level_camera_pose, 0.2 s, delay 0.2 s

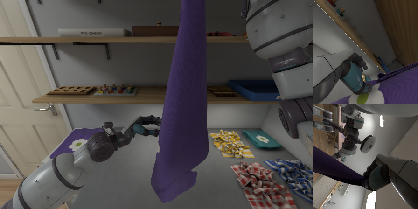R 99 -130 384, -98 20 -2, 2 0 -100, 0, tips 21 48 154, 31 64 155, 7 62 153. L 14 336 462, 100 7 -1, -1 -1 -100, 52, tips 21 -22 153, 30 -95 154, 6 -94 154. Base. Head 0 26. Camera 1529, 0 43 90, 100 0 0
R525468346402520498502500400000t500500500i500500500m500500500 L504584366600507499499499400052t500500500i500500500m500500500 B500500500 E500500

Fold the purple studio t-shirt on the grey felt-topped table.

R525467346t505539481i497472487m500489495 L505582364600507498498499400052t499501500
